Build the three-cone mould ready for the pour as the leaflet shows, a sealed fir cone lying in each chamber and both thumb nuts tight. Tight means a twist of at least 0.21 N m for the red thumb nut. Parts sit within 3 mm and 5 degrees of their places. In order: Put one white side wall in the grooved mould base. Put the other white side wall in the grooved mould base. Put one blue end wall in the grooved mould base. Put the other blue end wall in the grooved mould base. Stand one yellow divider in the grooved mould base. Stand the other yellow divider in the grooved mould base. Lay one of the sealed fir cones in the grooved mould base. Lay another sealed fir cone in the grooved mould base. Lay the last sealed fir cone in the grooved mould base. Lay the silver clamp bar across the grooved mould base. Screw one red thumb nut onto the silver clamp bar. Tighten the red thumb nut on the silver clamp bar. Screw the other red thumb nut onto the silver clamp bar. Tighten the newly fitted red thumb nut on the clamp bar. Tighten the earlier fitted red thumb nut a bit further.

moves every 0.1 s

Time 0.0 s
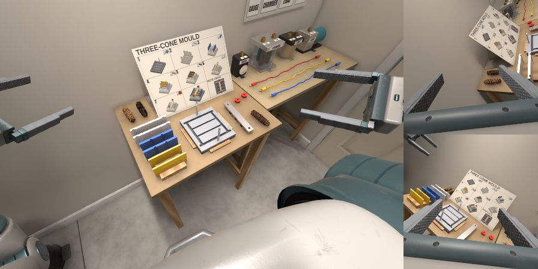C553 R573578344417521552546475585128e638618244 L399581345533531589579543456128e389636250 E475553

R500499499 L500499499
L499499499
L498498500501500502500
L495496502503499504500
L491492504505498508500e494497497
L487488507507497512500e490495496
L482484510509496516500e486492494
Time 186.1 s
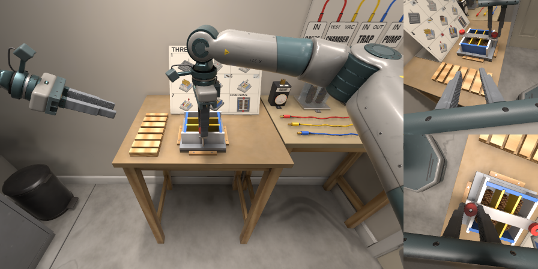C540 R503595365500600500493500600029e584536338 L435575366574557535543500409040e341549270 E500540

R500499499500578500500
R500499499500578500500
R500499499500578500500
R500499499500578500500
R500499500500578500500e496486497
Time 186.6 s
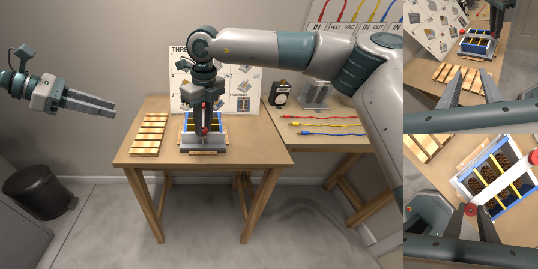C540 R503595365500600500581500558029e584531337 L435575366574557535543500409040e342549270 E500540

R500499500500579500500
R500499500500579500500
R500499500500579500500
R500500500500578500500
R500500500500578500500
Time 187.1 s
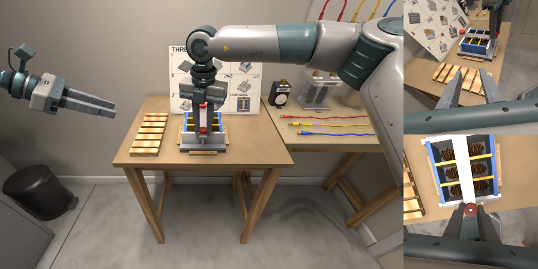C540 R503595365500600500592500460029e583526335 L435575366574557535542500409040e342549270 E500540

R500500500500578500500e494482495
R501500500500579500500
R501500500500579500500
R501500500500575499500
R501500500500555499500
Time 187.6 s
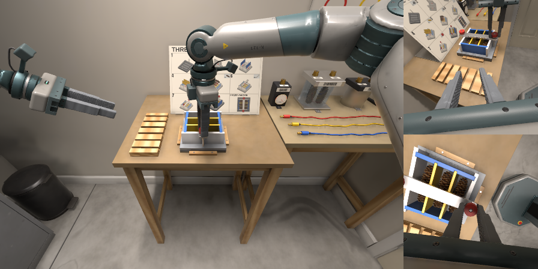C540 R503595365500600500515500401029e582518333 L435575366574557535543500409040e342549270 E500540

R501499499500533500500
hold
hold
hold
hold
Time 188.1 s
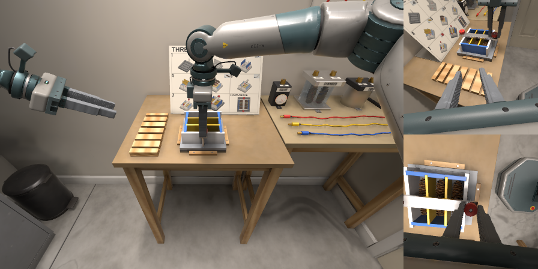C540 R503595365500600500495500400029e582516332 L435575366574557535542500409040e342549270 E500540

R501499499500500500510
R501499499500500500508
hold
hold
R501499499500496500500
R501499499500477500500
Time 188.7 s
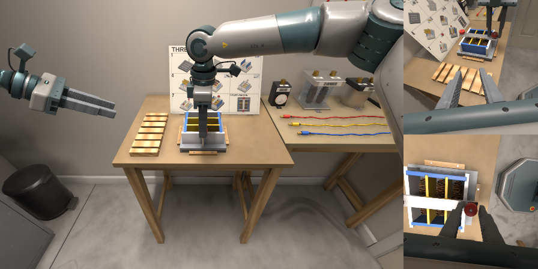C540 R503595365500600500497500400037e582516332 L435575366574557535543500409040e342549270 E500540

R501500499500455500500
R501500499500437500500
R501500499500428500500
R501499499500424500500
R501499499500422500500
